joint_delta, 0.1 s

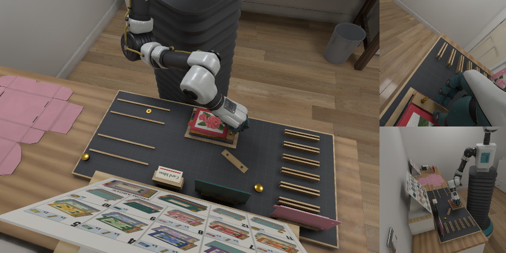R joints -1 21 113 39 -73 -20, 430 -249 66, 4 7 -100, 86 50 6, 13, tips 15 33 124, 23 61 125, 6 61 125, -10 41 62, -21 39 56. Torso joints 428. Base. Camera 648 -627 725, -40 35 -85, 69 73 -3

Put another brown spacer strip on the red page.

R500500500500500500507t500497500i500503500m501504500r500500503l500500503 B500500500
